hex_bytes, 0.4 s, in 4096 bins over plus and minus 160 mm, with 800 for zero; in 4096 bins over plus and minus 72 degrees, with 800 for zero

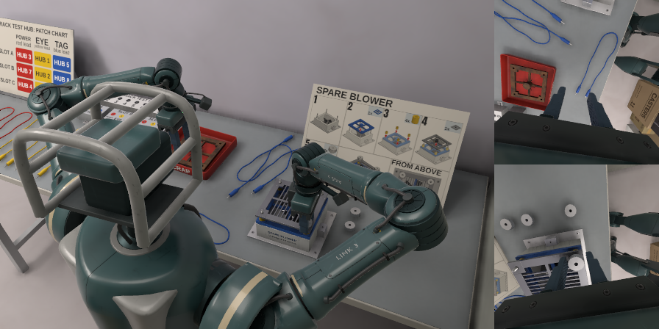R 88 860 746, -1 100 1, -39 0 -92, 35. L -226 745 947, 0 100 0, -44 0 -90, 42. Base. Camera 968, -5 66 75, 100 7 0

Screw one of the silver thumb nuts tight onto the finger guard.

7F78007FB7FD7FE46CADE8008008008008008009E8800800800
